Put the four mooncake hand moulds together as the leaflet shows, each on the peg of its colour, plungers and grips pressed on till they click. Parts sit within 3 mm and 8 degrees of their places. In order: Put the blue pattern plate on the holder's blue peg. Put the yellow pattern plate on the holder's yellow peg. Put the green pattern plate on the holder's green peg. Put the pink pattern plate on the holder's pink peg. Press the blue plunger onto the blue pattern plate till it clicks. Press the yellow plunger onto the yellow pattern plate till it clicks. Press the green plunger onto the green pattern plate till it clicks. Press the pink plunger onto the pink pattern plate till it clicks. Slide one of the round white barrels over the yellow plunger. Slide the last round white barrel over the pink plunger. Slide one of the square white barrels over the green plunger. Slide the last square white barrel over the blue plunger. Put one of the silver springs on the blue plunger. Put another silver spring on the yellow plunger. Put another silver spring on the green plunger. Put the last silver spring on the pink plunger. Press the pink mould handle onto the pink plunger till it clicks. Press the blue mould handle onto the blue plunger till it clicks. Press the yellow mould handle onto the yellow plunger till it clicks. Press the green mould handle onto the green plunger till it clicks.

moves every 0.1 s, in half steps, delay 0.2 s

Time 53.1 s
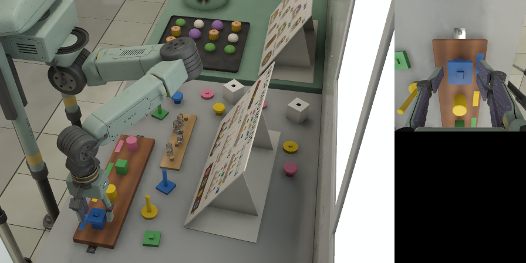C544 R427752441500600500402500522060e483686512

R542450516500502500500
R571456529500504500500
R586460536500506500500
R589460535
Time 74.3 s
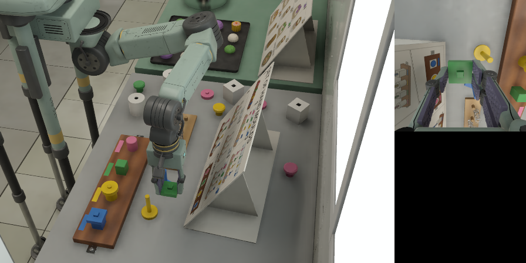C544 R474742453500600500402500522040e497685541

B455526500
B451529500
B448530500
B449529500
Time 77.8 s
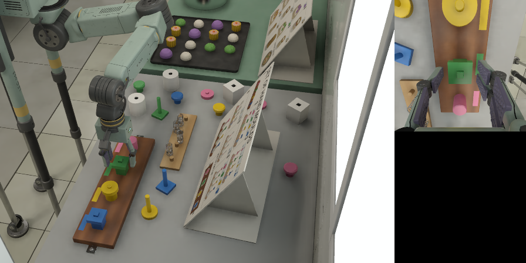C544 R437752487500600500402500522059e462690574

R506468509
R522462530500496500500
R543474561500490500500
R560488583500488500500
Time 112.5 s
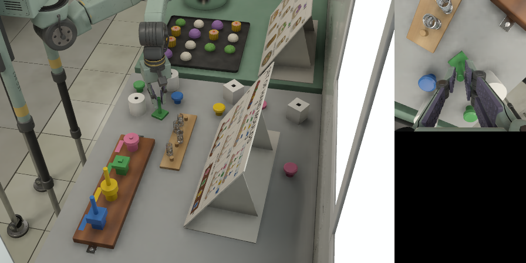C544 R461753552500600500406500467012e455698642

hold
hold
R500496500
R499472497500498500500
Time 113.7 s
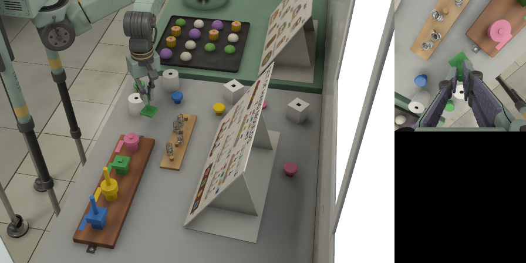C544 R453734532500600501411500454009e459685624

R461490394498486499500
R463490396497486501500
R463492396497486501500e493494395
R466494402498486499500e497520397
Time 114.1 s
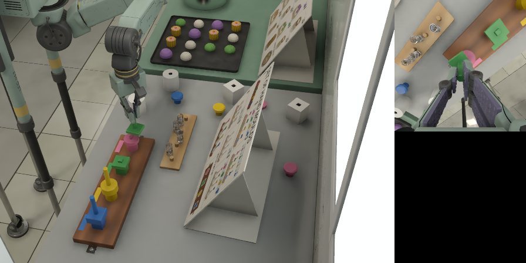C544 R445731509500600501416501445009e461679600

R468498410498488499500e493524404
R479508438498492499500
R488516469498496499500
R497514489
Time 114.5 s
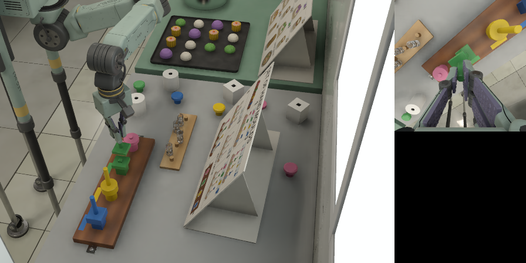C544 R438731489499600501422500438009e460681578

hold
hold
hold
R501510503500498500500
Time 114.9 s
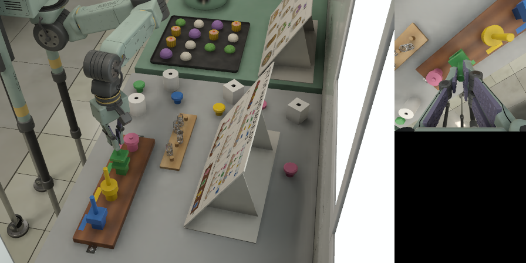C544 R437733487500600500423500437009e459682573

R501518503500494500500
R502520501
R500516500
R500516500
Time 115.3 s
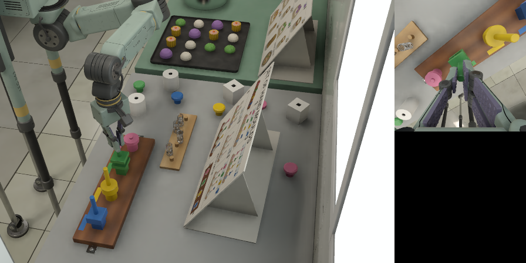C544 R437735487500600500424500435009e459683574

R502516501
R502518501
R502526501
hold
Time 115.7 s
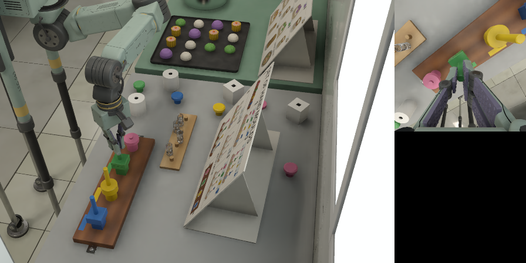C544 R437737487500600500424500435009e460684574

hold
R500514500
R500506500
R500498500
R502492501
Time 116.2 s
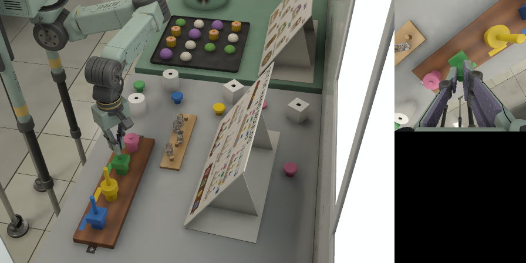C544 R437738487500600500424500435009e460684574

R500490500
R500494500
hold
hold
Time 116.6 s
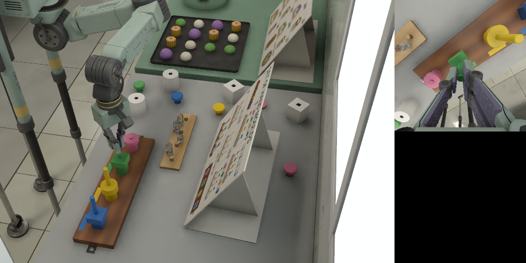C544 R437736487500600500424500435009e460684574

R500506500
R500510500
R500508500
hold
hold
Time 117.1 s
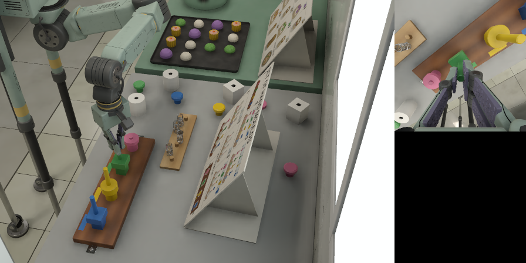C544 R437738487500600500424500435009e460684574

R500502500500500500523
hold
hold
hold
hold
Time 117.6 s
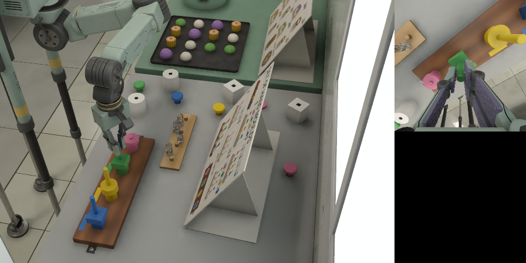C544 R437738487500600500424500435017e460684574

hold
R500484500
R500458500
R508434507
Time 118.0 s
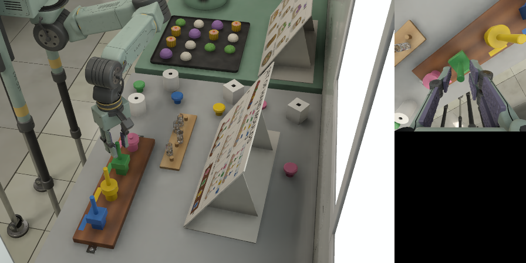C544 R437738487500600500424500435032e460684574

R520418517
R542422535
R560446555
R576472567
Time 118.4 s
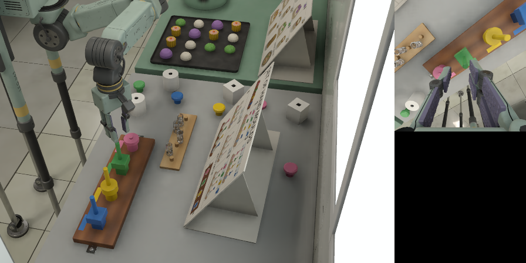C544 R440723490500600500424500435032e458678576

R580492572
R582504573500498500500e515520572
R581510570
R585512572
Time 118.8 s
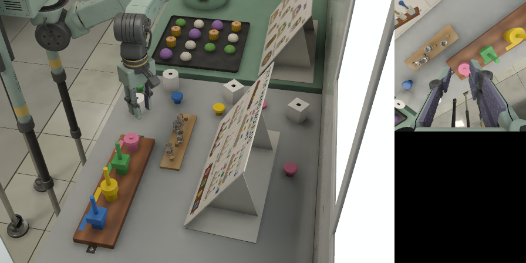C544 R456717504500600500424500435032e460677590

R582512573
R582510573
R582510573
R581512570
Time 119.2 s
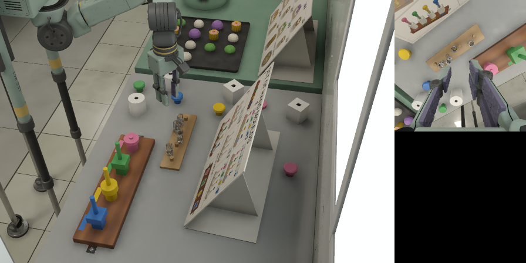C544 R474720520500600499425499434032e462681605

R583514571
R581514570
R582512569501498498500
R585514568
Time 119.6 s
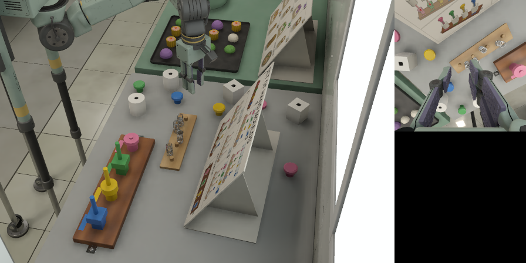C544 R492722536499600499425499434032e461685616

R584516565
R585518564
R587520557
R593524552
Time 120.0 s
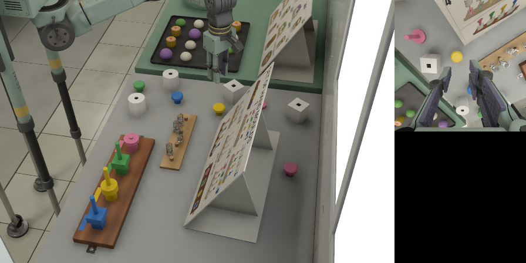C544 R511726550499600500425499433032e461688622

R597530540501498498500
R593538524
R586542508
R567542498
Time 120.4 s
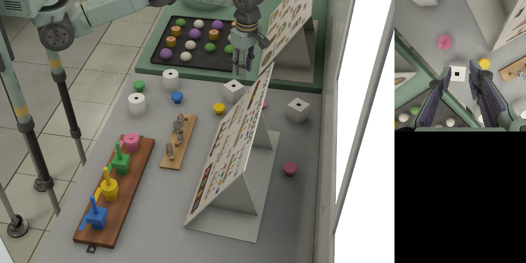C544 R531731561499600500426499433032e463691618

R540538496
R518526497
hold
hold
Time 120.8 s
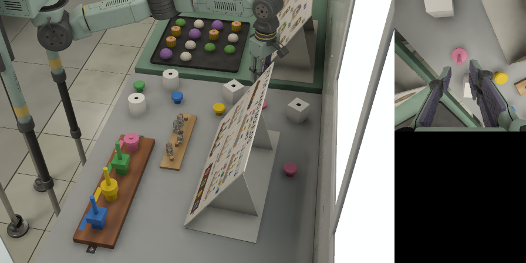C544 R543740562499600500426499433032e466696605

hold
hold
R501518498
R501536498
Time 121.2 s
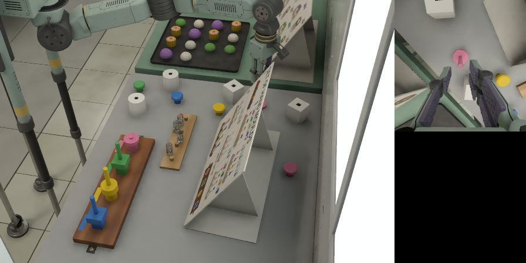C544 R543741561500600500426500433032e466696605

R500548500
R500546500
R498540499
R500530500
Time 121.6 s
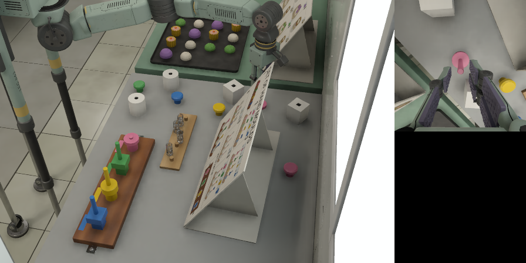C544 R543748561500600500426500433032e466699607

hold
R500504500
R500500500
hold
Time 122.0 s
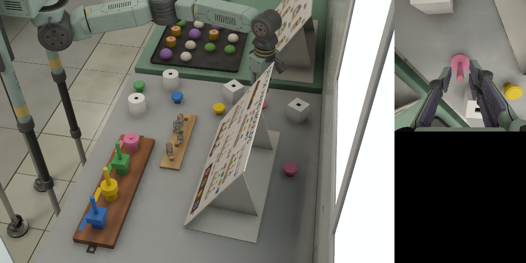C544 R543753561500600500426500433032e467703608

R500500500500500500468
hold
hold
hold
hold
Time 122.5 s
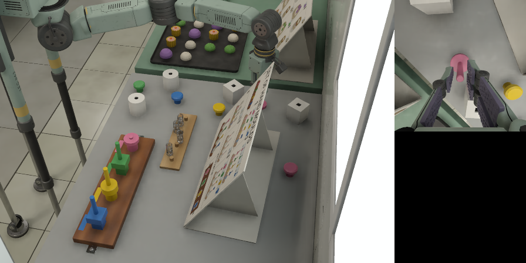C544 R543753561500600500426500433020e467703608

hold
hold
hold
R500496500
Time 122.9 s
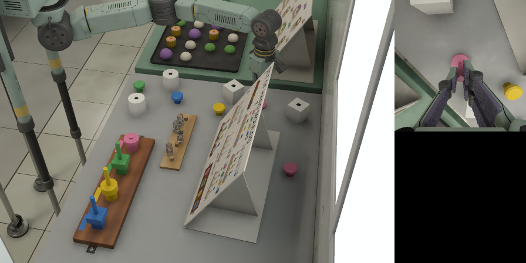C544 R543753561500600500426500433009e467703608

R500472500500502500500
R496444500
R477422500500506500500
R453416500500510500500
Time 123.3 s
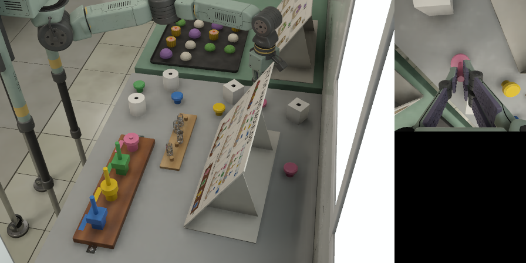C544 R543749561500600500425500433009e466701608

R425438497500510500500
R404466489501510503500e481488570
R396484474501510503500e484496558
R395490462498510503500e481476542
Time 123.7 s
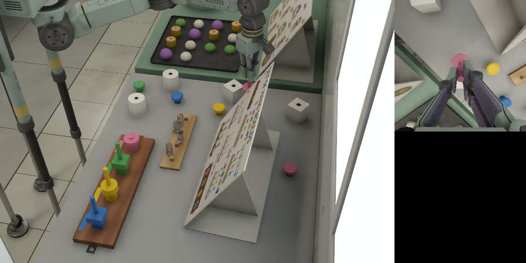C544 R531735561502600500421501438009e464693616

R398494452498510503500e484472526
R398496448501510503500
R400496444501510503500
R403496441499510502500
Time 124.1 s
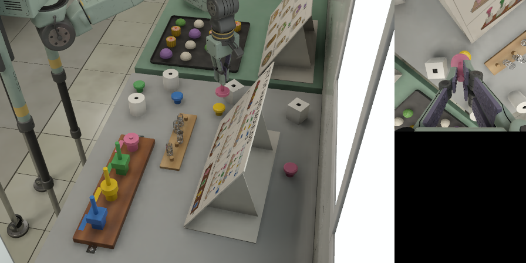C544 R509732552501600500417501445009e460689626

R404496439498510503500
R404498439499510502500
R404496439499510502500
R406496438499510502500
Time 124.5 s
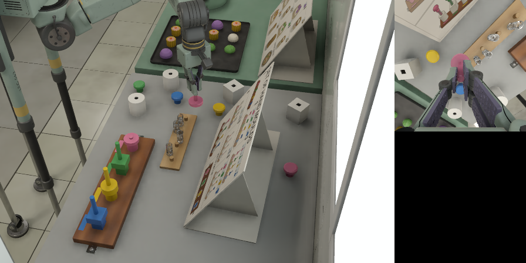C544 R488731540501600500413501451009e459687625

R405496437501510503500
R406498438501510503500
R405498437499510502500e512504442
R410496441500510500500e511506439
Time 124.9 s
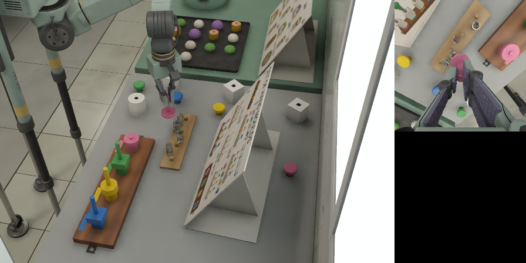C544 R467731526500600500409500458009e461684617

R415498444500510500500
R419500448499508502500
R445510467499506502500
R473518483
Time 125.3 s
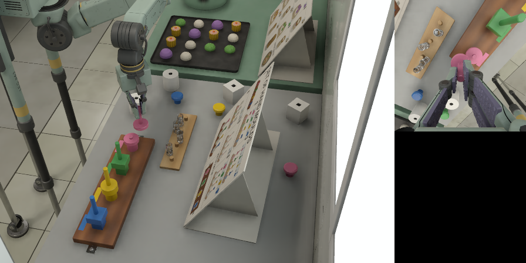C544 R448730514501600500407501464009e462683603

R492514493
hold
R500500500
hold
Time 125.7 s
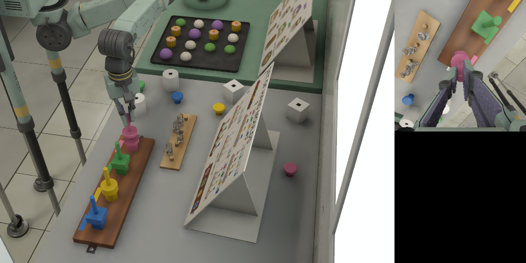C544 R442733510500600500406500466009e463683597

R500502500
R502510501
R502518501
R503518499
R501516498
